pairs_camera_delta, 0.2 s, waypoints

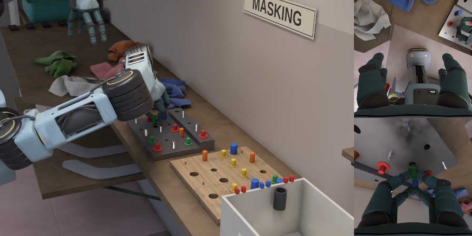R -60 -18 1564, 21 67 71, -88 -19 43, 5, tips 18 -9 131, 19 12 131, -19 5 130, -19 -5 130. L -279 -256 1584, 0 92 40, 67 30 -68, 112, tips 19 66 131, 19 -66 131, -19 -66 131, -19 66 131. Base. Camera 667, 0 -92 -40

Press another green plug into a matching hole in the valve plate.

R: position x=+2 y=+11 z=+3 rotation rx=-0.2 ry=+0.6 rz=+0.1 grip=-5 thumb thumb_x=+0 thumb_y=+26 thumb_z=-15 index index_x=+0 index_y=-39 index_z=-29 middle middle_x=+0 middle_y=-33 middle_z=-25 ring ring_x=+0 ring_y=+33 ring_z=-26 | L: position x=+0 y=+0 z=+0 rotation rx=+0.0 ry=+0.0 rz=-0.1 | base forward=+0 left=+0 turn_left=+0.0
